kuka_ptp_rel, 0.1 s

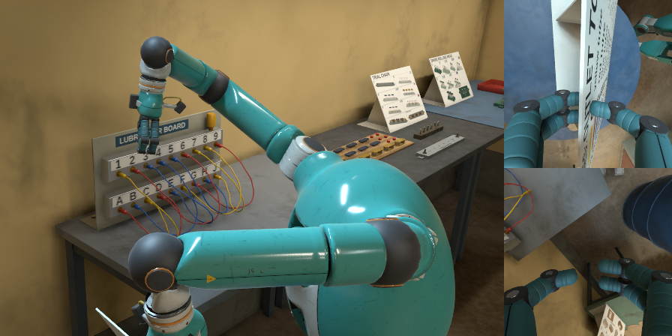R joints 120 78 -69 96 112 -108 -41, 442 -266 384, 15 0 -99, -1 100 0, 24, tips 0 -21 130, 12 20 131, -12 20 131. L joints 125 77 -114 67 125 -100 34, 481 424 267, -18 -8 -98, -88 -43 20, 0, tips 0 10 129, 12 -6 131, -12 -6 130. Torso joints 472. Base. Camera 625 1056 861, -30 -88 -36, -95 31 5

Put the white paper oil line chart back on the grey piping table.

R: PTP_REL {A1 -0.01, A2 -0.06, A3 -0.02, A4 -0.07, A5 -0.03, A6 0.00, A7 -0.03}
R: GRIP(23.3)
L: PTP_REL {A1 1.30, A2 1.47, A3 0.35, A4 2.76, A5 -0.19, A6 -0.53, A7 1.80}
L: GRIP(0.5)
